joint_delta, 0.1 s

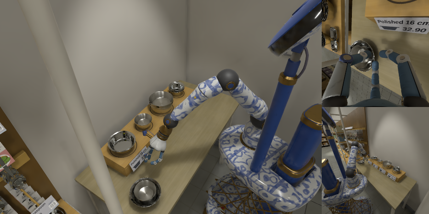R joints -62 34 -1 102 -132 -19 -68, 295 550 133, 4 56 -83, -5 -83 -56, 24, tips 0 -20 146, 17 10 146, -17 10 147. Torso joints 528. Camera -367 872 1107, 65 -41 -65, -57 -82 -5

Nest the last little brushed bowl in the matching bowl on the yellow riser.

R421505471506477505555501t500500500i499500500m500500499
